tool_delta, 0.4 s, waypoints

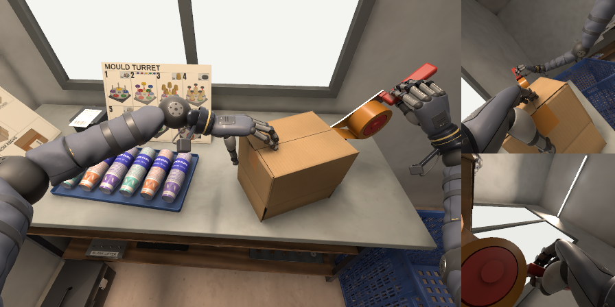R 452 315 530, -34 0 94, -49 -86 -18, 17, tips 11 27 125, 21 58 124, 4 60 125, -13 63 122, -27 64 109. L 62 402 392, 49 87 -2, -87 49 -6, 96, tips 15 10 124, 21 -100 125, 4 -104 125, -13 -105 121, -28 -102 103. Base. Head 4 46. Camera 1392, 0 72 70, 100 0 0

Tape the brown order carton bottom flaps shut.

R499505501500500502485t513535485i500495498m500495498r501493499l499496499 L499506508495500500487t500500500i500511502m500505501r500500500l500499500 B500500500
